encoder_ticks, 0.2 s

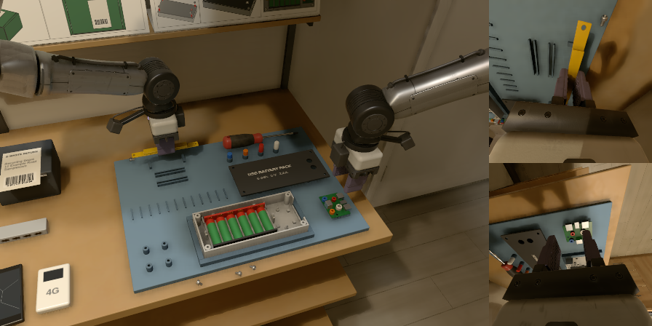R joints -31 43 -61 115 -10 -64 -17, -21 -201 87, 0 0 -100, -100 -1 0, 40. L joints 15 36 -83 103 20 -70 -12, 204 144 66, 0 0 -100, 100 1 0, 13. Torso joints 609. Base. Camera -503 213 688, 67 -25 -69, -31 -95 4
1700,2541,1352,3352,1929,1316,1859,40,2218,2459,1102,3223,2277,1255,1909,13,609,0,0,2048

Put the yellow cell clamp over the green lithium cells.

1702,2496,1342,3299,1906,1327,1862,40,2198,2455,1094,3256,2248,1225,1934,0,609,0,0,2048
